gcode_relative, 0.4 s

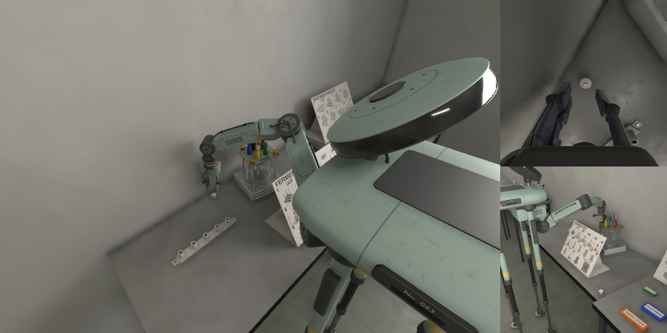R 808 37 83, 9 5 -99, -82 -56 -10, 42. Base. Camera 19 437 862, 61 -50 -61, -66 -75 -4

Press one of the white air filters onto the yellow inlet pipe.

G91 G1 X0.2 Y-0.5 Z-8.0
